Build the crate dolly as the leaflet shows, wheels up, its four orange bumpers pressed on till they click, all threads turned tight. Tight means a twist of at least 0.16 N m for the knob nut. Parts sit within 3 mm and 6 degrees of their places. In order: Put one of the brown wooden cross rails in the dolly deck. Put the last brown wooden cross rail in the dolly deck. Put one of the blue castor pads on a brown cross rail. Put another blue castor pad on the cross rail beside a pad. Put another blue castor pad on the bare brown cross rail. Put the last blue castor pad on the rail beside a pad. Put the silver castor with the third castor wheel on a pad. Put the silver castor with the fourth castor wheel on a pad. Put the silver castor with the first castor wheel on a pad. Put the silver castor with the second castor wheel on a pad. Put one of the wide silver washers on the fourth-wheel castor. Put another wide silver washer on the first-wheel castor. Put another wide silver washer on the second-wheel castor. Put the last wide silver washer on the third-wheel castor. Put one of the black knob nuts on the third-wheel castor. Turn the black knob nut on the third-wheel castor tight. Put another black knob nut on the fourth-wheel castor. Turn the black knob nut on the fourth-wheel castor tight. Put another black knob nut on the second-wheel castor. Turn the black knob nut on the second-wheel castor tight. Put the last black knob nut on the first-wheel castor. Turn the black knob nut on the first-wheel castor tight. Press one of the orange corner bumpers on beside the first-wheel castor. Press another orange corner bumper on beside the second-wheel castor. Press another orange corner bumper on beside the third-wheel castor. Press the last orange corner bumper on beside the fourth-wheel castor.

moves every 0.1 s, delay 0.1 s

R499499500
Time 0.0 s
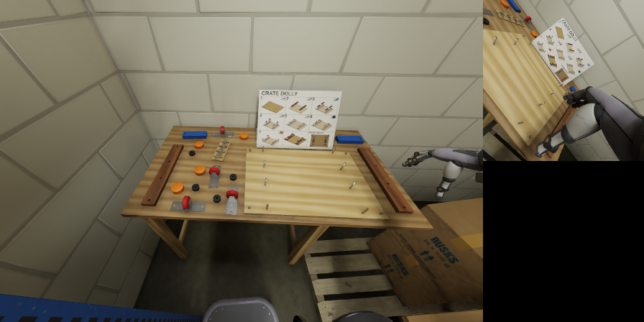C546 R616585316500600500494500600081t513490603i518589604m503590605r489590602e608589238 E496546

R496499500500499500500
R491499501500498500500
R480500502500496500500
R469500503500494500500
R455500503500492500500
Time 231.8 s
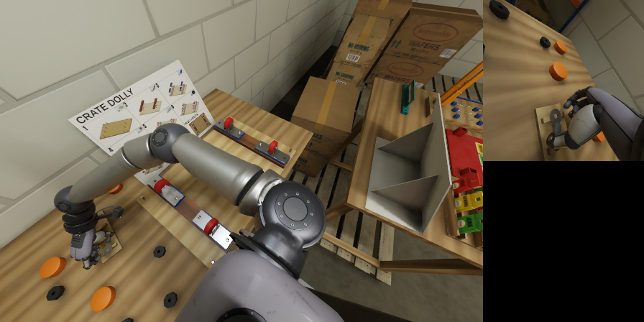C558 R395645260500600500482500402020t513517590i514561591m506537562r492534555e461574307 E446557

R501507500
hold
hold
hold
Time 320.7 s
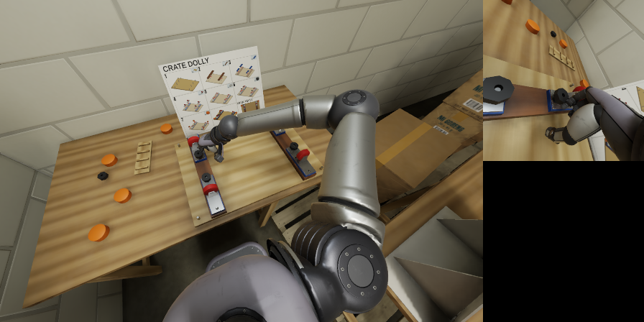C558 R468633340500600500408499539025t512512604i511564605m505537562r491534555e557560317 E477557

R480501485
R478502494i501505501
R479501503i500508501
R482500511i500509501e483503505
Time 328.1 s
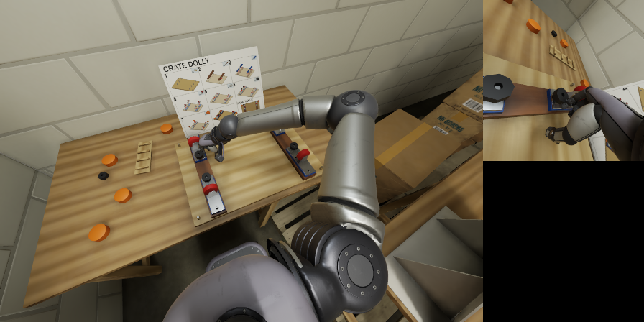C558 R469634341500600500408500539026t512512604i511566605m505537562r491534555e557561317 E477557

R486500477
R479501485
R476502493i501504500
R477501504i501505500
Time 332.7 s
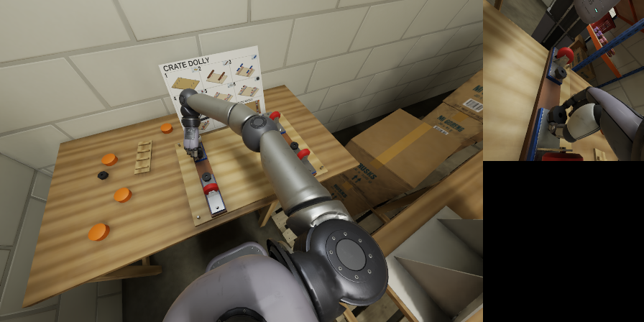C558 R457634342500600500490500400014t513521604i513558605m506537560r491534553e511579318 E477557

Rr500500498
Rm500500497r500500498
R500500499t504535484r500500498
hold
Rm500500498r500501498
hold
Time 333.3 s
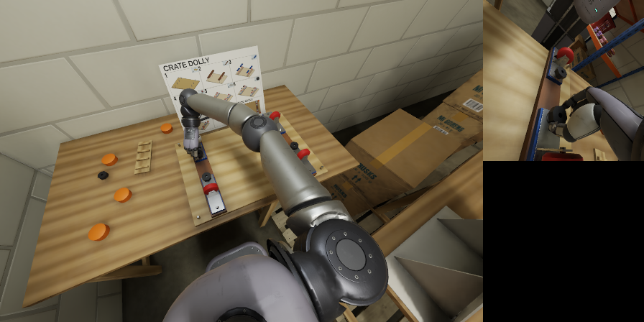C558 R457634342500600500490500400014t513521604i513558605m506537555r491535549e511579318 E477557

hold
Rm500501498r500501498
R500500499500502500500
R500500499500512500500
R500500499500524500500
R500499499500533500500e538501510
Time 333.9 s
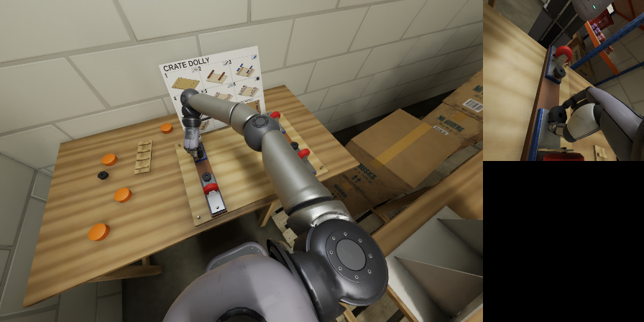C558 R457634342500600500483500401014t512521604i513558605m506538553r491536547e512579319 E477557

R500499499500536500500
R500500499500537501500
R500500498500537501500
R499499498500537501500
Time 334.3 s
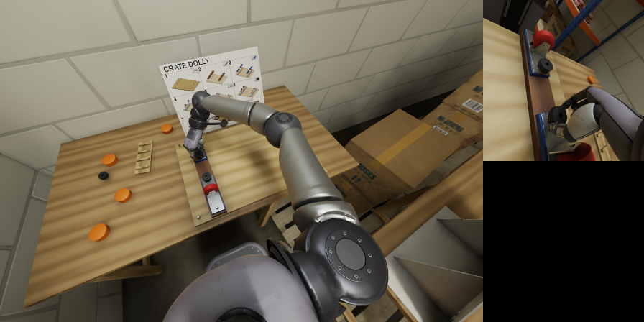C558 R457634342500600501444500417014t512521604i513558605m506538553r491536547e526579322 E477557

R499499498500536500500
R499499499500536500500e532494499
R499500498500536500500
R499499499500537500500
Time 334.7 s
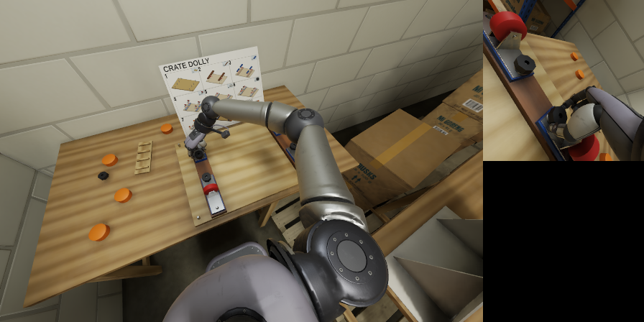C558 R457634342500600501414501449014t511521604i513558605m506538553r491536547e538576322 E477557

R499499499500537501500
R499499499499537501500t507535484
R499499498499537501500e510476497
R499499498500536500500
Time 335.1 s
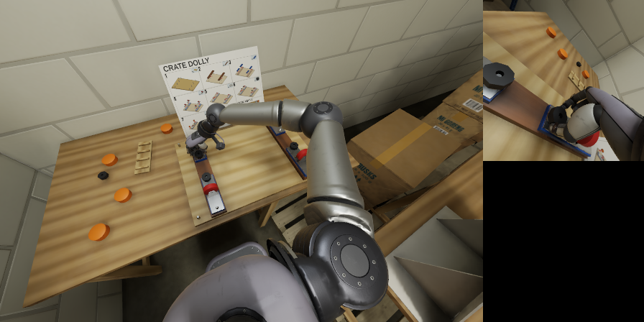C558 R457634342500600501400500491014t511521604i513558605m506538553r491536547e546571321 E477557

R499499498500536500500e497472497
R499500498500536500500
R499500498499537500500t508535484
R499500498500537500500e493489499
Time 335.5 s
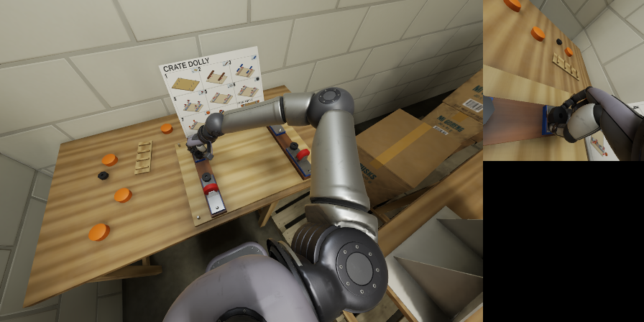C558 R457634342500600500406500533014t510521604i513558605m506538553r491536547e546561320 E477557

R498499499500537500500
R498499499501538500500
R498499499501538500500
R498499499501538500500
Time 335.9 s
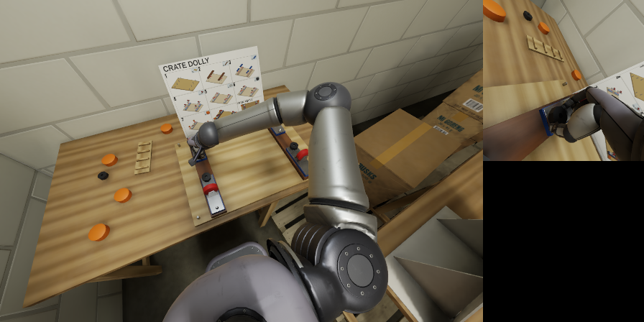C558 R457634342500600500429500570014t511521604i513558605m506538553r491536547e543559320 E477557

R498499498500537500500e479505503
R498499499500537500500
R498499499500537500500
R498499499501537500500
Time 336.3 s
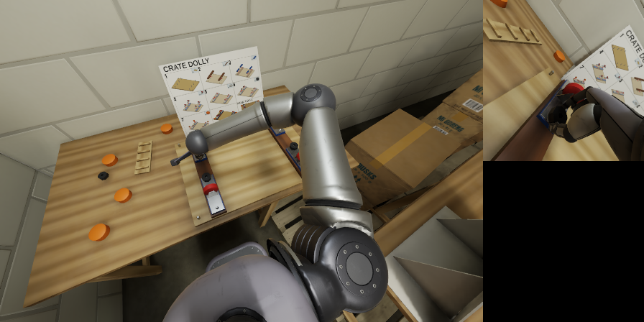C558 R457634342500600500465500594014t512521604i513558605m506538553r491536547e537560321 E477557

R498499499501537500500t509535483i506467484
R498499499500538500500e471508499
R498499499500538499500
R497499499500538499500
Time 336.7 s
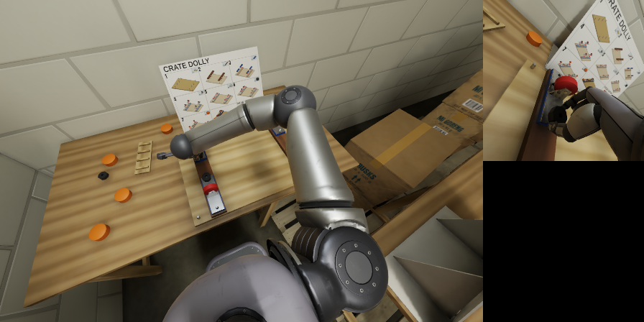C557 R458634342499600500509500600014t514521604i512558605m506538553r491536547e527561321 E477557

R497499499500537499500t505535484
R497499499500537500500e473512496
R497499500500537500500
R497499500500537500500
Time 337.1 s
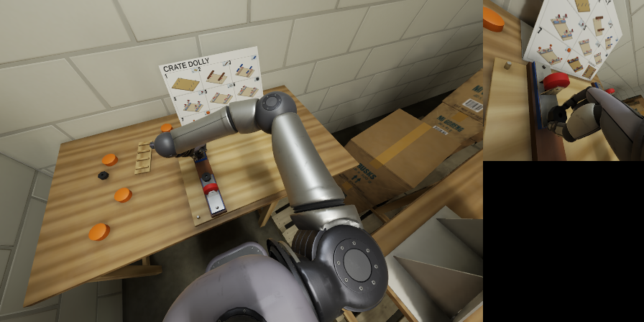C557 R458634342499600500551500586014t514521604i512558605m506538553r491536547e518563320 E477557

R497499500500535499500
R498499500500525499500
R498499499
R499499499499505500500
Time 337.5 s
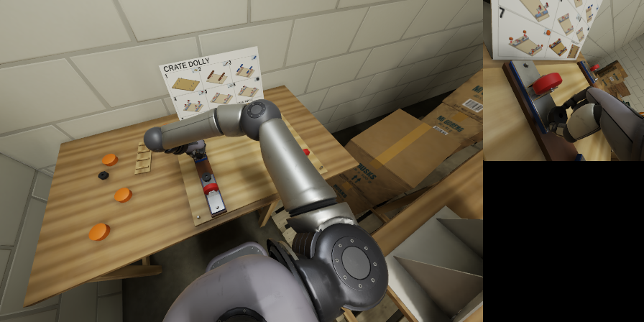C557 R458634342500600501578499563014t511521604i512558605m506538553r491536547e510567318 E477557

hold
hold
R499499499500506500500e492495497
R499499499500512500500
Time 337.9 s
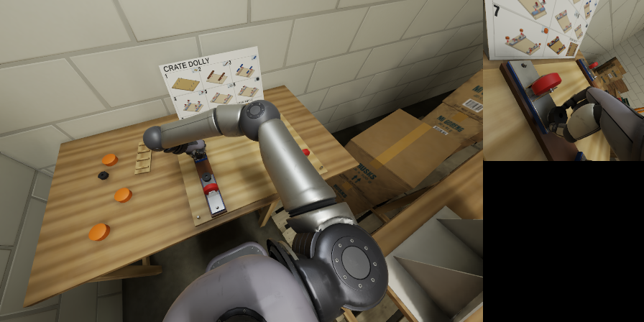C558 R458634342500600501579500561014t511521604i512558605m506538553r491536547e510567318 E477557

R498499499500516500500e485493493
R498499499499517500500e484495493
R499499499499518499500e483493491
R499499499499517500500
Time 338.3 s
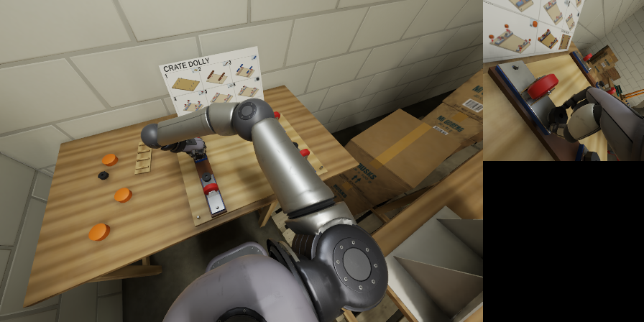C558 R457634342499600501588500547014t510521604i512558605m506538553r491536547e506565316 E477557

R499499499499512500500
hold
R499499498t513534484
hold
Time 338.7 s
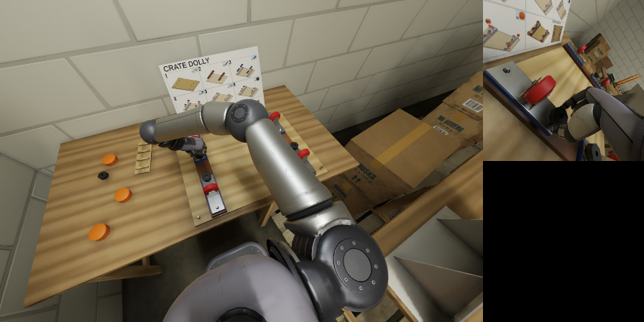C558 R457634342500600500593500536014t508522604i513558605m506538553r491536547e503564314 E477557

R499499498500501500500
hold
hold
Rt514535484
Re501506502
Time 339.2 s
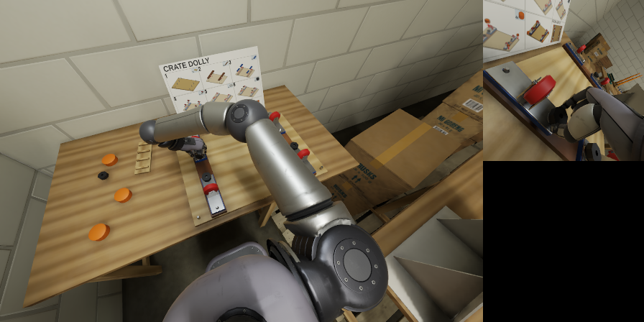C558 R457634342500600501594500535014t509521604i513558605m506538553r491536547e503564314 E477557

Re505516505
Re509522506
Re509526506
hold
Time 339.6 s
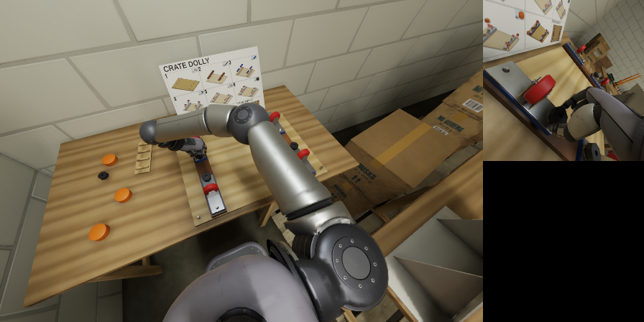C558 R457634342500600501594500535014t510521604i513558605m506538553r491536547e504568315 E477557

hold
hold
hold
Rt511529488i504473489
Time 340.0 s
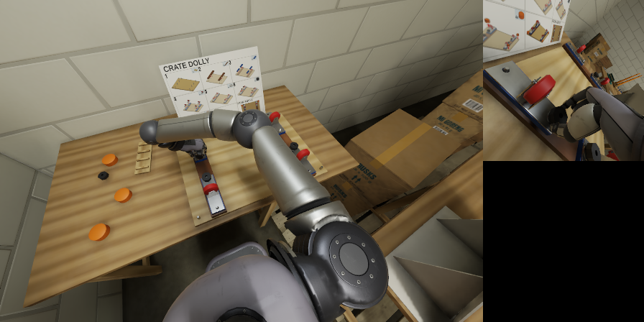C558 R457634342500600501594500535014t510521604i514559605m506538553r491536547e506572317 E477557

Rt505512497i501489497
Rt500499500i500501500
Rt500498500i499502500
Rt500496500i499502500
Rt501496500i500503500
Rt502492500i500506500m500499504r500499503
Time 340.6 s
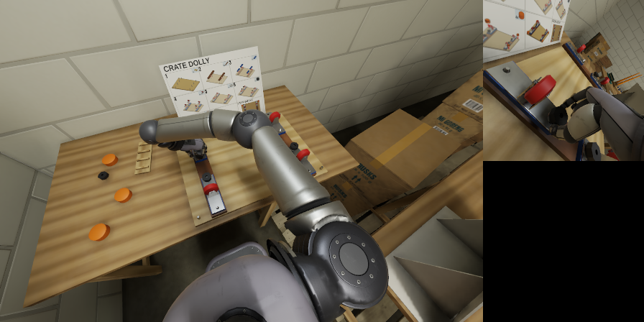C558 R457634342500600500594500535019t510518604i513562605m506538553r491536547e506572316 E477557

Rt502494500i500507500m500498506r500498505
Rt502496500i500503500m500499507r500498506
Rt501499500i499499500m500500505r500499505
Rm500501504r500500504
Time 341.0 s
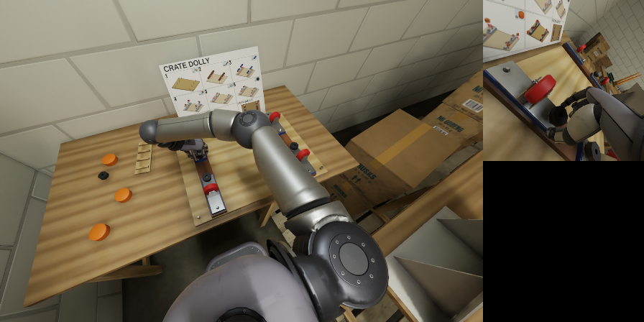C558 R457634342500600500594500535027t512512604i513568605m506536559r491534552e506572316 E477557

R500495499i500498500
R500489499
R500484500r500500501e499485499
R500482499e498480498
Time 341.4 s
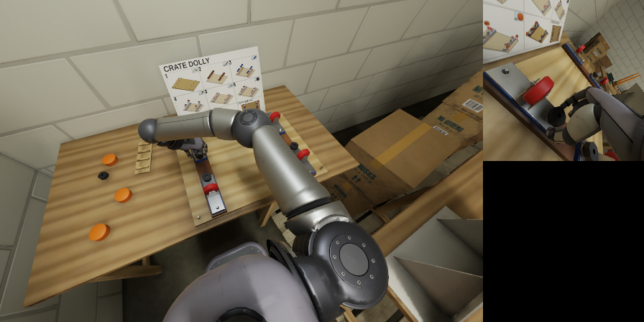C558 R457632342500600500594500535026t512512604i513566605m506537562r491534555e506572316 E477557

R500485498e498479497
R500491495500498500500e499484498
R501496487500494499500e502484498
R502499478500489500500e505481499
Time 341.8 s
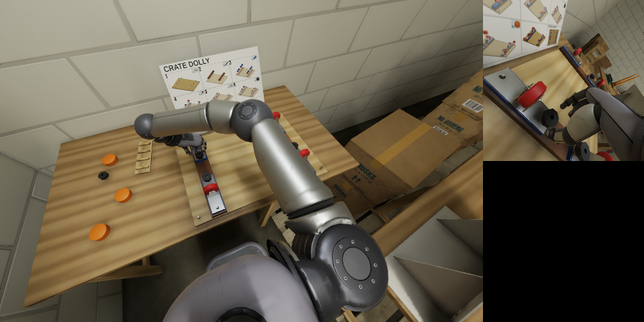C558 R457628342500600500593500536026t512512604i513566605m506537562r491534556e506565316 E477557

R503499467500483500500e507472497
R504499458500477500500e508470496
R504499454499472499500e508474496
R502499456499468499500e508481497
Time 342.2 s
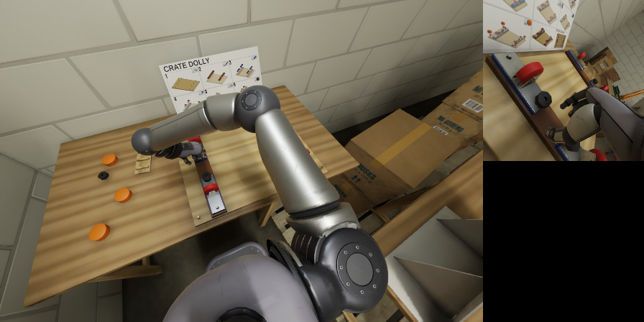C558 R458628330500600501583500555026t512512604i513566605m506537562r491534556e507557315 E477557

R497499466499467500500e506487498
R492500478500466500500e505491499
R487499495500466500500
R482500509500466500500
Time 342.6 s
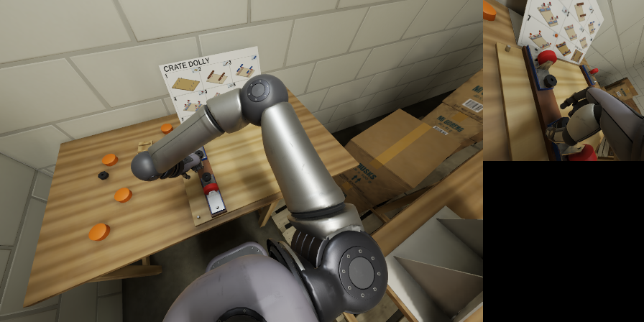C557 R457628320500600500555500583026t512512604i513566605m506537562r491534556e510551314 E477557

R478499524500466500500
R475499534500467500500e510502504
R476499538500471500500e510505505
R479500536500476500500e507507505
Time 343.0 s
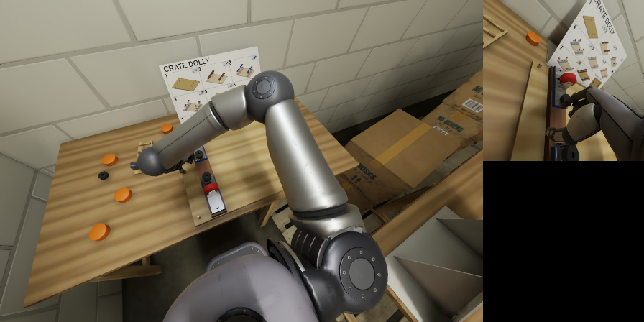C557 R450628328500600500518500598026t512512604i513566605m506537562r491534556e512550314 E477557

R484499528500482501500e505506504
R489499519500488501500
R494499510
R498500504501497500500
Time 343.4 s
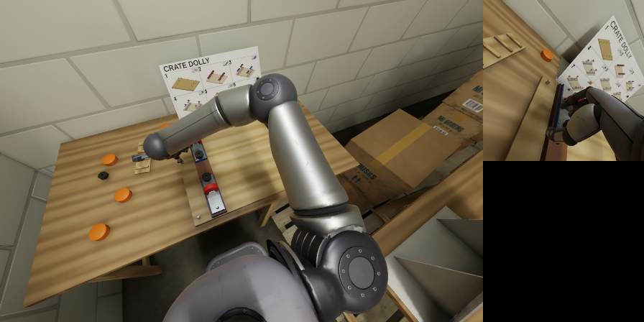C558 R444628337500600500497500600026t512512604i513566605m506537562r491534556e514552316 E477557

hold
hold
hold
hold
B507502507
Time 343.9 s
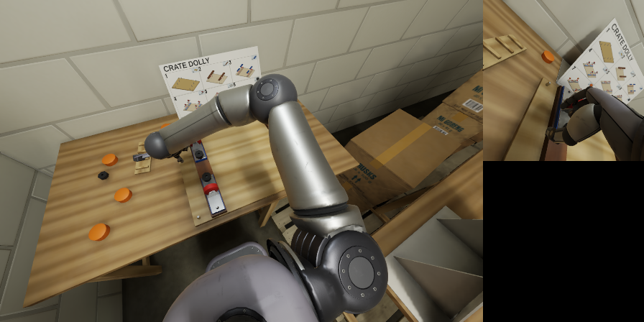C558 R444628338500600500495500600026t512512604i513566605m506537562r491534556e514552316 E477557

B521506521
B536511537
R495503504 B547515548
B553518554
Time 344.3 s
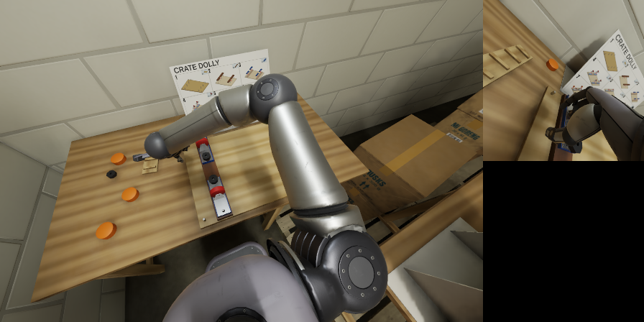C557 R443627339500600501495499600026t512512604i513566605m506537562r491534556e513552318 E477557

B553518555
B548516550
B537512540
B523508525
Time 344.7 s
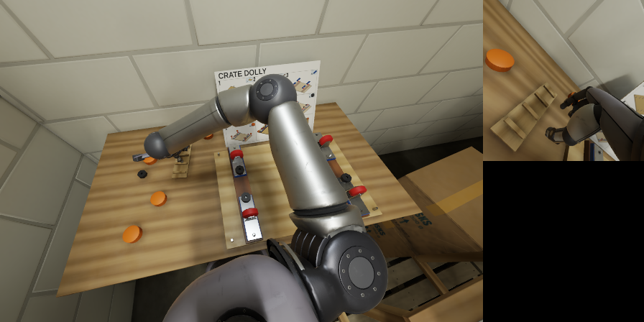C558 R444628338500600500495500600026t512512604i513566605m506537562r491534556e515552315 E477557

hold
hold
hold
hold
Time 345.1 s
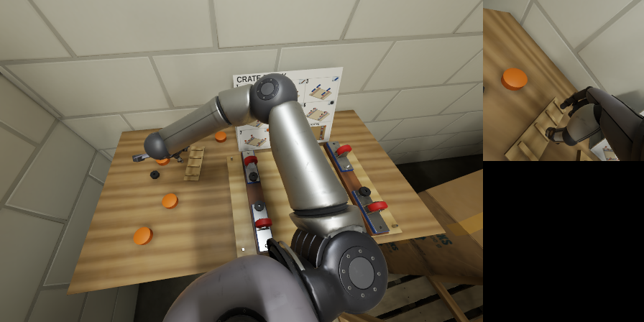C558 R444628337500600500495500600026t512512604i513566605m506537562r491534556e515552316 E477557

hold
hold
hold
hold
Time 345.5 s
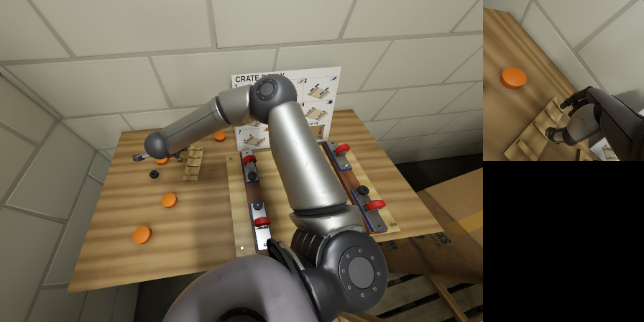C558 R444628338500600500495500600026t512512604i513566605m506537562r491534556e514552316 E477557

R495499497t501499500i500502500
R488500495
R476500491
R465500487
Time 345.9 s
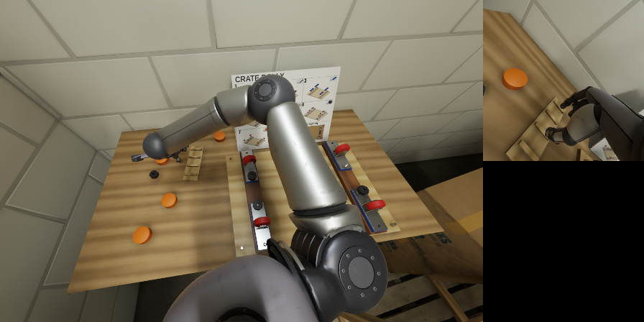C558 R442628337500600500495500600028t513512604i513567605m506537562r491534556e513552316 E477557

R451500482e458515485
R442503479500499500500
R443509478
R450516481
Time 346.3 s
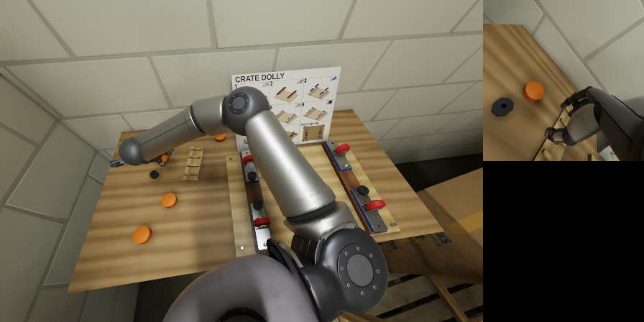C558 R428628332501600500495500600028t513511604i513567605m506537562r491534556e500557311 E477557

R464523485
R477527490
R488523495
R496516498
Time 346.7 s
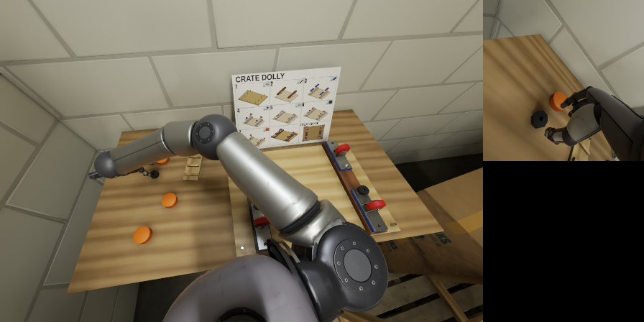C557 R413635327501600500495500600028t513511604i513567605m506537562r491534556e486565303 E477557

R499508499
hold
hold
hold
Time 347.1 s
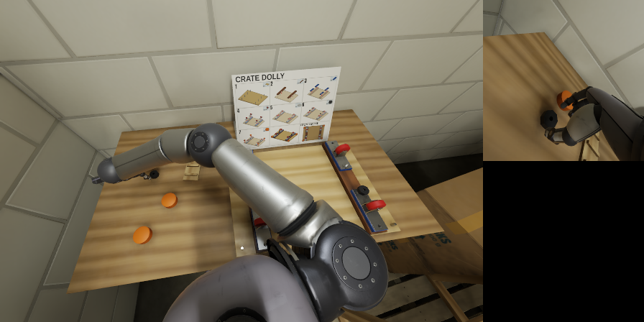C558 R412640327500600500495500600028t513511604i513567605m506537562r491534556e484568301 E477557

hold
hold
R501499500
hold
R501499500
R501499500
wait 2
R500501499
R500504499500499501500e502506503
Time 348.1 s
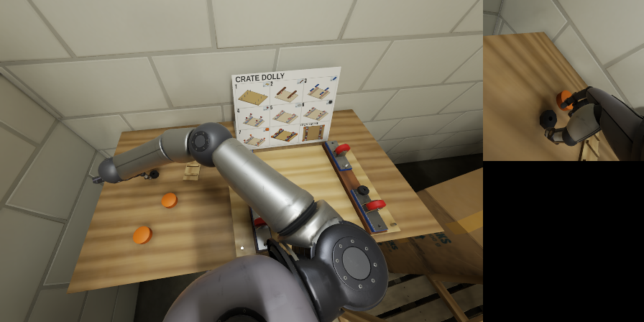C558 R412640327500600500495500600028t513511604i513567605m506537562r491534556e485568302 E477557

R500511499
R500516500t500504500i500496500
R500517500t500505500i500495500
R500513499
